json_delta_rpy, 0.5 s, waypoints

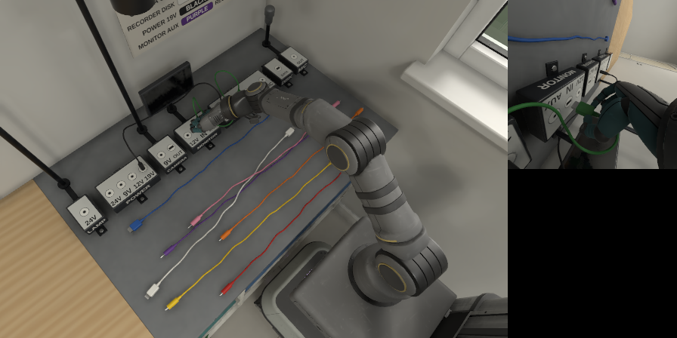R 691 45 880, 81 7 -58, -11 99 -4, 8, tips 15 25 91, 15 52 93, 6 38 53. Base. Camera 213 326 1655, 29 -34 -90, -69 -72 5

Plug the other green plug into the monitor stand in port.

{"arm": {"position": {"x": 8.7, "y": 7.1, "z": -14.3}, "rotation": {"roll": -0.5, "pitch": 0.3, "yaw": -1.0}, "grip": 0.00, "thumb": {"thumb_x": 2.0, "thumb_y": 21.8, "thumb_z": -14.1}, "index": {"index_x": 4.5, "index_y": -22.6, "index_z": -16.5}, "middle": {"middle_x": 0.0, "middle_y": 0.0, "middle_z": -0.1}}, "base": {"forward": 0.0, "left": 0.1, "turn_left": 0.0}}
